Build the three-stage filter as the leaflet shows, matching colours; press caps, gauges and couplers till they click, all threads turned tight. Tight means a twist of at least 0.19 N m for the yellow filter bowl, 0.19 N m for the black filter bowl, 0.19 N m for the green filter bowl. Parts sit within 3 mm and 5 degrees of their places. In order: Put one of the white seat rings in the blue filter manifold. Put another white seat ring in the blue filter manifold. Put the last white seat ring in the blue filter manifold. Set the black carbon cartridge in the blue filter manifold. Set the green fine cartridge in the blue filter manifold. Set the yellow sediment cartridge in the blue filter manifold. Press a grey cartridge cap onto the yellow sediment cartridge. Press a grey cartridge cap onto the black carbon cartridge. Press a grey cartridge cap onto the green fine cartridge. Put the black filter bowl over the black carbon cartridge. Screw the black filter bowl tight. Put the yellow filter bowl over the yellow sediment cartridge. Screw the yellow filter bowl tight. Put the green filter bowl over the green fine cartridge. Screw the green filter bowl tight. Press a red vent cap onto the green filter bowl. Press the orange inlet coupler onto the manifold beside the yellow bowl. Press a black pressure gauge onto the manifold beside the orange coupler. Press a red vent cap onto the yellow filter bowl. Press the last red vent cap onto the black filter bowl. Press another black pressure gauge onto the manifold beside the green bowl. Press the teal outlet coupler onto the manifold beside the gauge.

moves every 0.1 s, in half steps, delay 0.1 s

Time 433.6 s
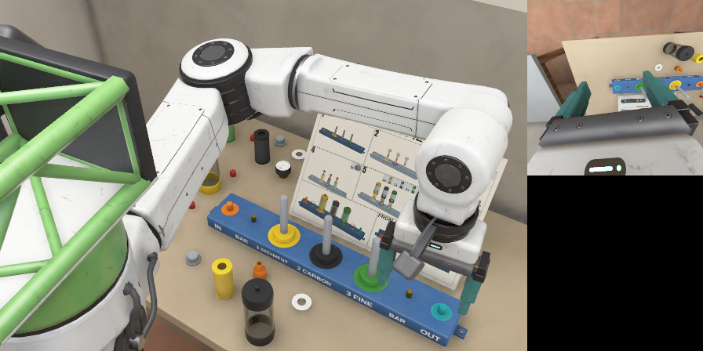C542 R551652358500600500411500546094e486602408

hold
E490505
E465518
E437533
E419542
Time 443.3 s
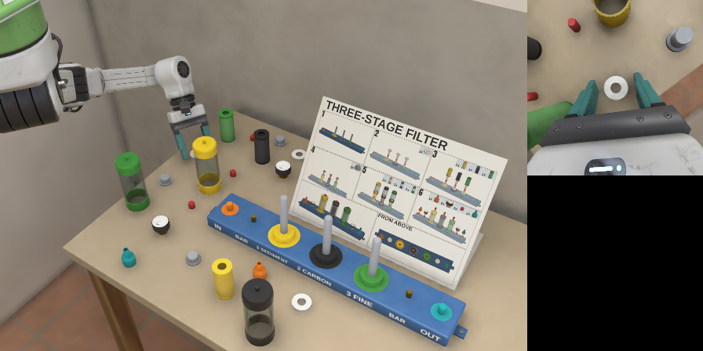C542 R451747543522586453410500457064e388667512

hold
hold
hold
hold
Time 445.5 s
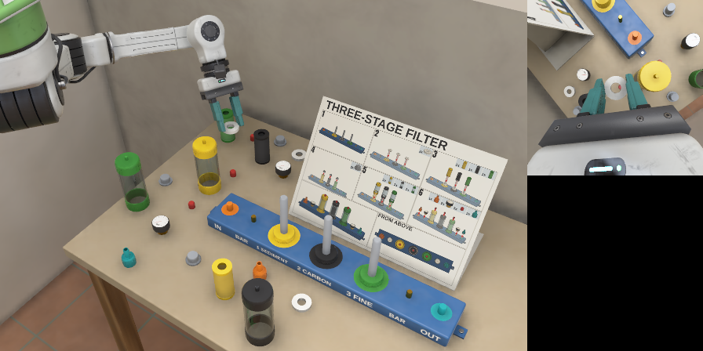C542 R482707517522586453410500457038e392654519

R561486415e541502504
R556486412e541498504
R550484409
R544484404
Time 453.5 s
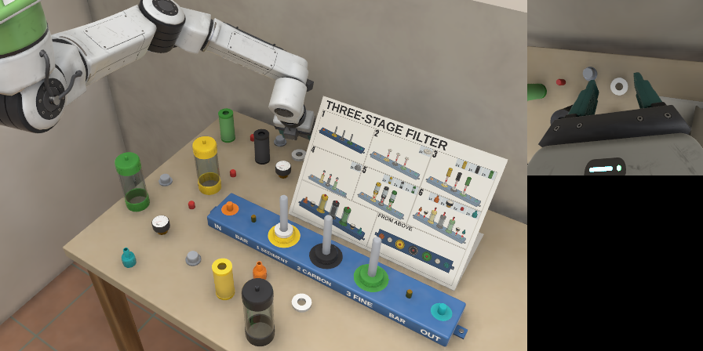C542 R521736544516586549594501467064e445637515

R500510497
hold
hold
hold
hold
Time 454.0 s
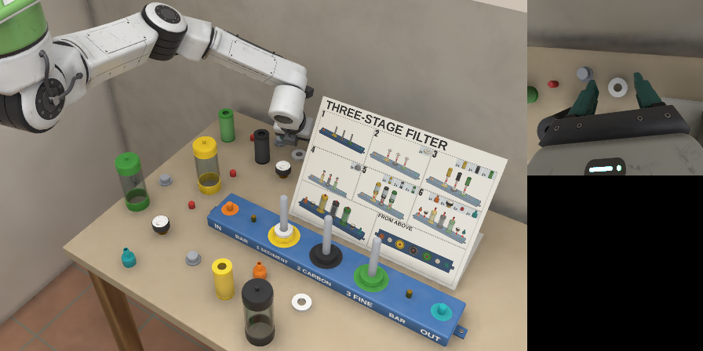C542 R521738543517586549594501466064e445638515

hold
R499518498
R499534498
R500542497
R502538499
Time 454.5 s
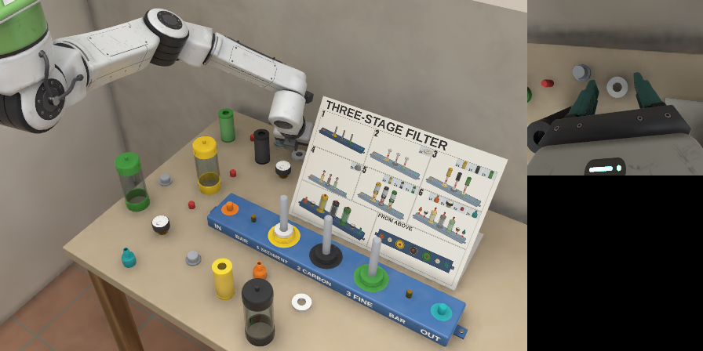C542 R521744543517586548594500466064e446643513

R499526498
R500508500
hold
R500500500500500500473
hold
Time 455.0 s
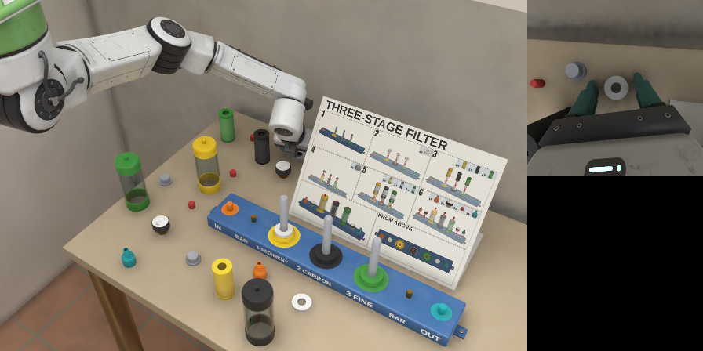C542 R521747543517586548594500467064e447645512

hold
hold
hold
hold
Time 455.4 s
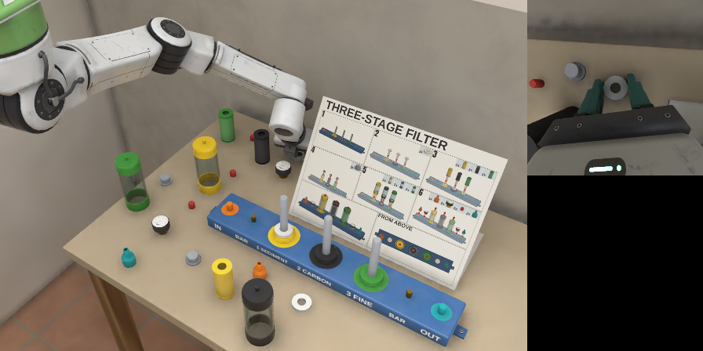C542 R521747543517586548594500466041e447645512

hold
hold
R500480500500500500495
R500456500
R500424500e484442522
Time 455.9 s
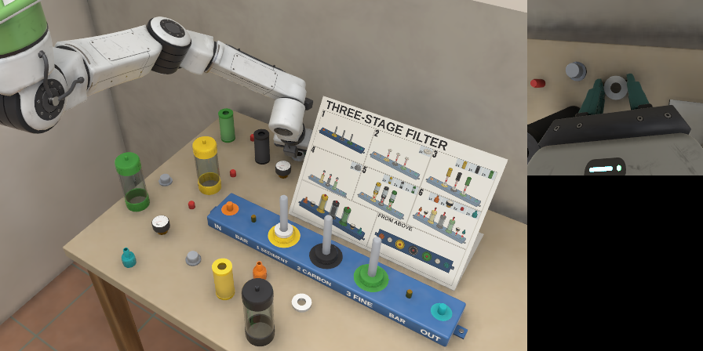C542 R521744543517586548594500466041e445642514

R500402500e481426524
R500390500e480420523
R500390500e479422518
R499388496e481424514
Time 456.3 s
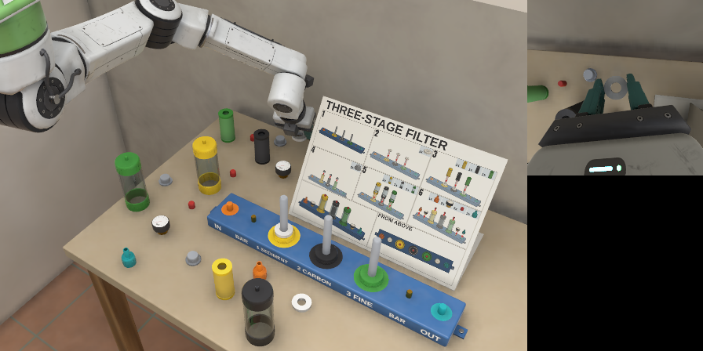C542 R521724543517586549594500466041e441626518

R498390489
R494398471
R491404453
R484424429e490438498
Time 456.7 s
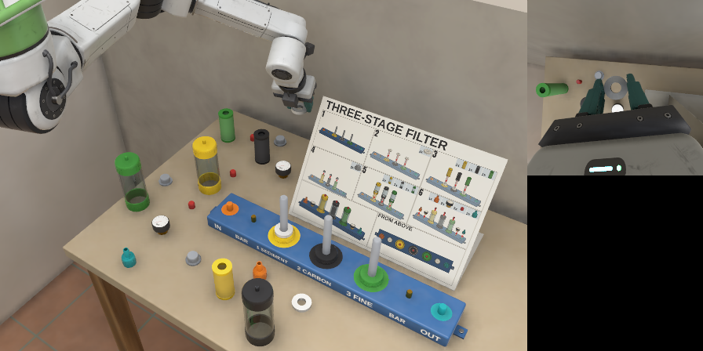C542 R520701539517586548594500466041e437611520

R481446411e503444492
R476468399e508458491
R475486392e515476490
R476498391e528488486
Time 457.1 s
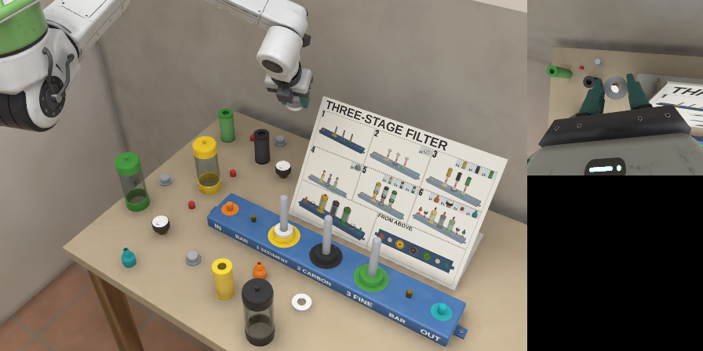C542 R516691520517586549594500466041e438602518

R481506390e538496483
R488508391e550506478
R496510389e560510472
R509510389
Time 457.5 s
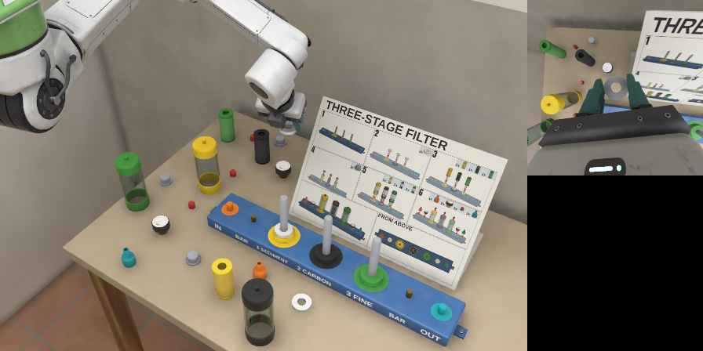C542 R512692496517586549594500466041e448602514

R519510391
R531510396
R542510399
R554510403e580526433
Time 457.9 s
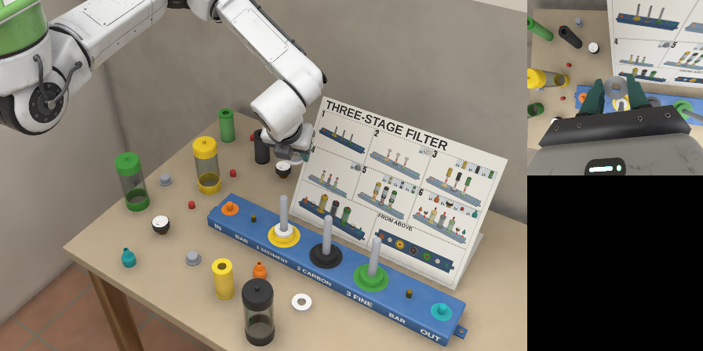C542 R517694474517586548594500467041e465608503

R563508408e578520425
R571508414e571522423
R575508419e564524421
R578510422
